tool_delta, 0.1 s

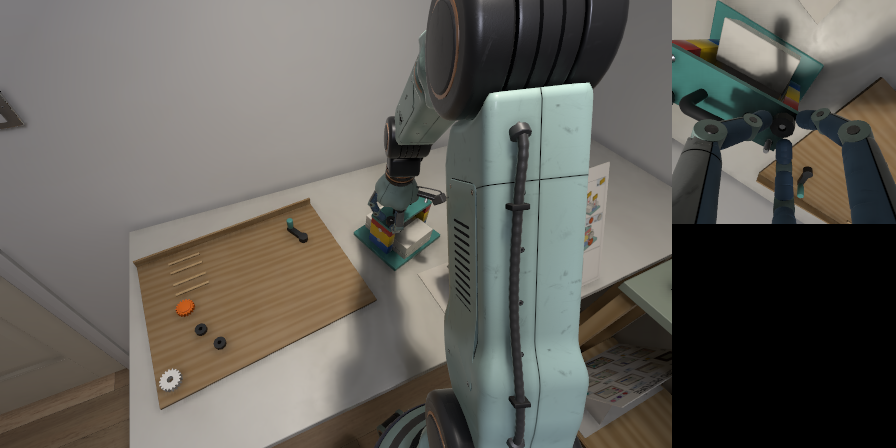R 133 580 540, 3 99 14, -79 10 -60, 28, tips 0 -22 147, 19 11 147, -19 11 146. Base. Head -39 48. Camera 721, 0 74 67, 100 0 0

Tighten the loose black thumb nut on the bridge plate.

R500500505500500445492t500505500i496497500m503498500 B500500500 E501500
